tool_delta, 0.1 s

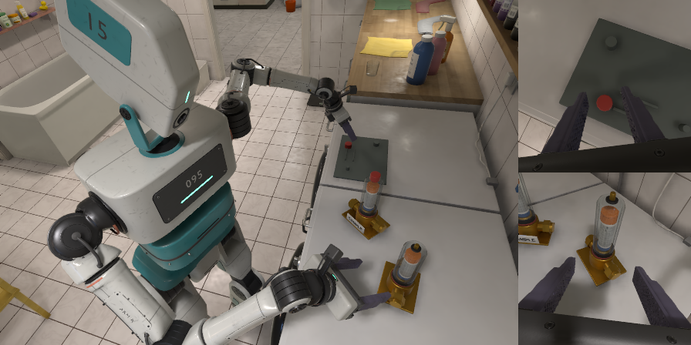R 192 705 352, 72 60 35, 44 -1 -90, 85. L 299 798 1031, 45 89 9, 22 -1 -98, 49. Base. Camera 1702, -7 69 72, 100 10 0

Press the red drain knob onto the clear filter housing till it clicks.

R500500500 L495497509502502496500 B500500500
